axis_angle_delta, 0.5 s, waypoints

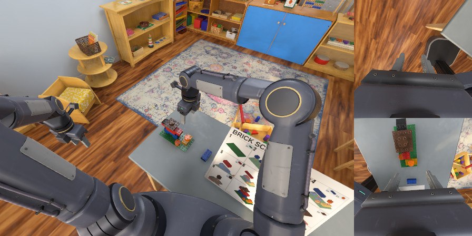R 500 56 211, 1 0 -100, 90 -43 1, 70. L 278 487 187, 0 0 -100, 1 -100 0, 45. Base. Camera 47 17 767, 61 12 -78, 20 -98 0

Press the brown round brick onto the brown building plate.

right position: -0.3 -2.4 0.6; rotation: -0.62 0.78 0.06 0.2
left position: 0.0 0.0 0.0; rotation: 0.99 -0.08 0.13 0.1
base: 0.0 0.0 0.0
